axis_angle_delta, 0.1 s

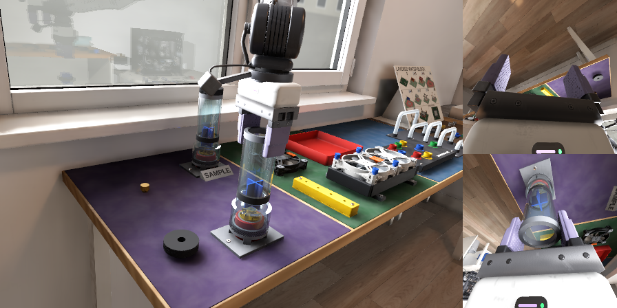R 222 -163 186, 0 0 -100, -76 -64 0, 58. L 522 165 284, 0 0 -100, 0 -100 0, 94. Base. Camera 752 -178 360, -93 -6 -36, -10 99 10

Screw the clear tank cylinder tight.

right rotation: 0.02 0.03 1.00 0.5; gripper: 7.0
left position: 0.0 0.0 0.0
base: 0.0 0.0 0.0
